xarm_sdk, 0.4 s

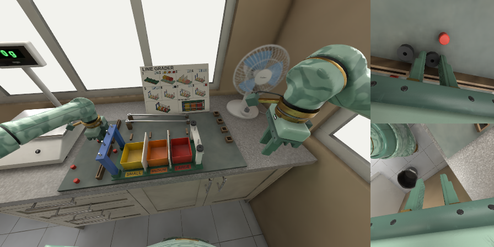R 353 -223 234, 1 0 -100, 97 -24 1, 31. L 503 426 29, 0 0 -100, 98 18 0, 24. Base. Camera 128 4 532, 72 3 -69, 4 -100 0
right.set_servo_cartesian([353.0, -222.6, 233.5, 179.7, -0.1, 76.4])
right.set_gripper_position(237)
left.set_servo_cartesian([503.4, 426.1, 28.7, -180.0, -0.2, 100.3])
left.set_gripper_position(187)
base.move(0.0, 0.0, 0.0)

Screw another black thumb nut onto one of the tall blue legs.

left.set_servo_cartesian([503.3, 426.2, 82.0, -180.0, -0.2, 100.3])
left.set_gripper_position(0)
